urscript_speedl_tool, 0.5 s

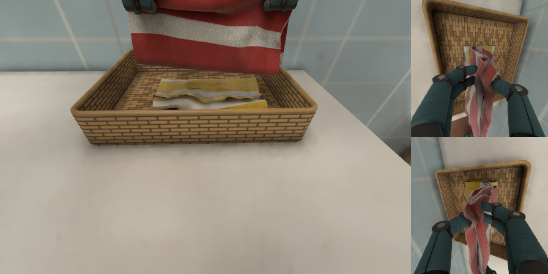R 109 22 343, 0 92 39, 2 39 -92, 2, tips 0 -10 143, 12 9 145, -12 9 144. L -94 23 339, -1 93 37, -1 -37 93, 6, tips 0 12 144, 12 -11 145, -12 -11 145. Base. Head 0 42. Camera 248, 0 67 74, 100 0 0

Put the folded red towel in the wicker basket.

speedl(in_tool([0.003, -0.084, 0.047, 0.10, 0.00, 0.00]), a=5) # right
rq_move(255) # right
set_thumb([0.000, 0.000, 0.000]) # right
set_index([0.000, 0.000, 0.000]) # right
set_middle([0.000, 0.000, 0.000]) # right
speedl(in_tool([-0.003, 0.082, 0.046, -0.10, 0.00, 0.00]), a=5) # left
rq_move(255) # left
set_thumb([0.000, 0.000, 0.000]) # left
set_index([0.000, 0.000, 0.000]) # left
set_middle([0.000, 0.000, 0.000]) # left
set_base([0.000, 0.000, 0.000])
set_head([0.00, 0.00])
